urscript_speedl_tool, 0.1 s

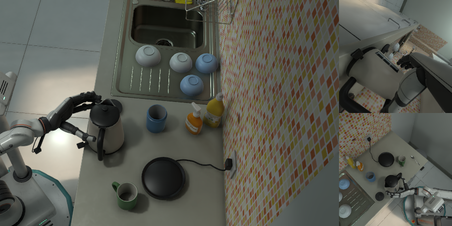R -144 1444 894, 99 14 -4, 1 17 99, 136, tips 21 -26 169, 30 159 171, 6 159 172, -18 160 166, -40 157 139. Camera 1599, 9 83 55, 99 -10 0

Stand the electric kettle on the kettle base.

speedl(in_tool([0.046, 0.017, 0.011, 0.13, -0.09, 0.03]), a=5)
rq_move(0)
set_thumb([0.000, 0.000, 0.000])
set_index([0.000, 0.000, 0.000])
set_middle([0.000, 0.000, 0.000])
set_ring([0.000, 0.000, 0.000])
set_little([0.000, 0.000, 0.000])
